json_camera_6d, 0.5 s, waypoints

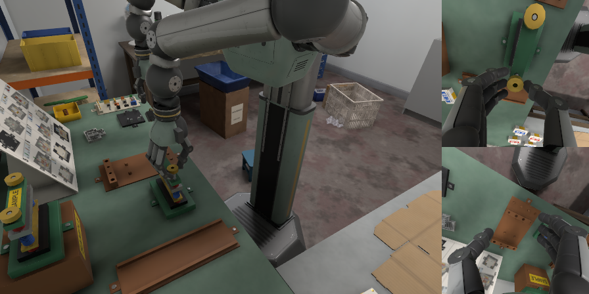R -224 -153 886, 3 82 56, 88 24 -41, 79, tips 0 -49 145, 23 47 147, 0 48 147, -23 47 147. L -126 51 686, -3 83 55, 78 -33 54, 26, tips 0 22 145, 23 -20 147, 0 -21 147, -23 -20 147. Base. Camera 600, 0 -81 -58
{"right": {"position": [-0.224, -0.153, 0.886], "rotation": [0.475, -0.510, 0.717, 0.879, 0.243, -0.410], "gripper": 0.079, "thumb": [0.000, -0.049, 0.145], "index": [0.023, 0.047, 0.147], "middle": [0.000, 0.048, 0.147], "ring": [-0.023, 0.047, 0.147]}, "left": {"position": [-0.126, 0.051, 0.686], "rotation": [-0.629, -0.445, 0.638, 0.777, -0.331, 0.535], "gripper": 0.026, "thumb": [0.000, 0.022, 0.145], "index": [0.023, -0.020, 0.147], "middle": [0.000, -0.021, 0.147], "ring": [-0.023, -0.020, 0.147]}, "base": [0.000, 0.000, 0.000]}

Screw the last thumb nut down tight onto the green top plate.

{"right": {"position": [-0.223, -0.153, 0.886], "rotation": [0.475, -0.510, 0.717, 0.879, 0.243, -0.410], "gripper": 0.080, "thumb": [0.000, -0.049, 0.145], "index": [0.023, 0.047, 0.146], "middle": [0.000, 0.048, 0.147], "ring": [-0.023, 0.047, 0.147]}, "left": {"position": [-0.125, 0.056, 0.692], "rotation": [-0.629, -0.445, 0.638, 0.777, -0.331, 0.535], "gripper": 0.022, "thumb": [0.000, 0.021, 0.145], "index": [0.023, -0.019, 0.147], "middle": [0.000, -0.019, 0.146], "ring": [-0.023, -0.020, 0.147]}, "base": [0.000, 0.000, 0.000]}
